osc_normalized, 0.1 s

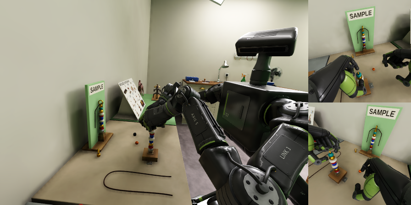R 449 -91 110, -5 51 -86, 99 10 0, 25, tips 16 19 107, 16 75 108, 6 44 74, -10 40 66, -22 39 60. L 463 24 144, 1 -47 -88, -100 -1 -1, 19, tips 17 -23 107, 17 -70 108, 6 -44 69, -10 -40 61, -22 -39 55. Base. Camera 494 584 408, -5 -96 -26, -100 4 6

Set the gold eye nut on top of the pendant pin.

[0.000, 0.000, 0.000, 0.000, 0.000, 0.000, 0.48, 0.000, 0.000, 0.000, 0.000, 0.000, 0.000, 0.000, 0.000, 0.000, 0.000, 0.000, 0.000, 0.000, 0.000, 0.000, -0.001, 0.022, 0.009, 0.000, 0.000, 0.000, 0.63, 0.000, 0.000, 0.000, 0.000, 0.000, 0.000, 0.000, 0.002, 0.007, 0.000, 0.000, 0.000, 0.000, 0.000, 0.000, 0.000, 0.000, 0.000]
